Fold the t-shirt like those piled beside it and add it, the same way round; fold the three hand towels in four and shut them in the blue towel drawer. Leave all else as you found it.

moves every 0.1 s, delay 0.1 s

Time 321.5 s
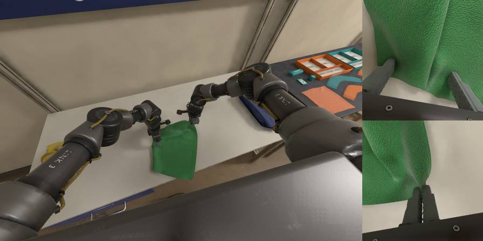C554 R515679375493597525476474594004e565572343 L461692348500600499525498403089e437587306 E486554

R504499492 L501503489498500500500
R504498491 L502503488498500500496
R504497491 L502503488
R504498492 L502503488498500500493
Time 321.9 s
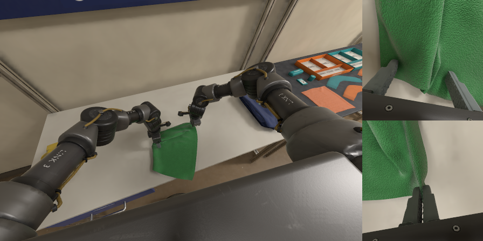C554 R517678372494597525476474594004e568571343 L462692345501600498525498403079e433587306 E486554

R503499495 L502503489
R501500496 L502503490
L501503493
hold
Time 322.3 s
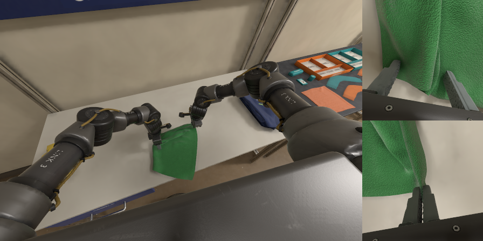C554 R518677370493597525476474594004e570571343 L463692342500600498525498403072e430587306 E486554

R500500500
L499503497
hold
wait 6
L499499498499499500500
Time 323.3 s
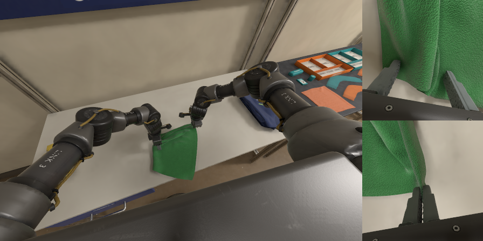C554 R518677369494597525476474594004e570571343 L463692341500600498525498403072e430587306 E486554

L499494499499496500495
L498484502500493500500
L498476505501489500492
L497477507502485500500
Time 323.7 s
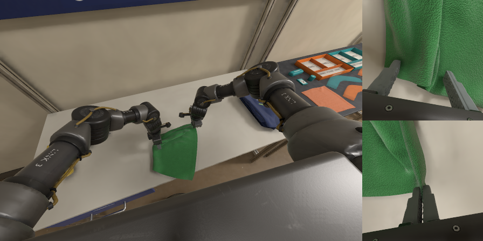C554 R518677369494597525476474594004e570571343 L463688341501600498531498405072e428585306 E486554

L497484507501482501489
L498492507500480501500
L499496507500479500496
L499499506500479500500
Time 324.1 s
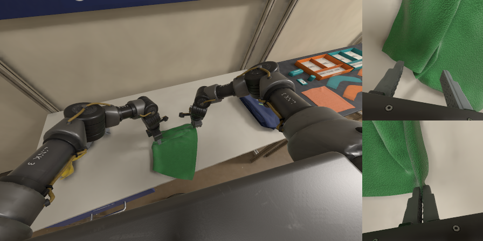C554 R518677369494597525476474594004e570571343 L462683344500600500553500415057e425582307 E486554

L499498507500479500497
L499499507500479500500
L499499506500478500497
L500499506500478500500
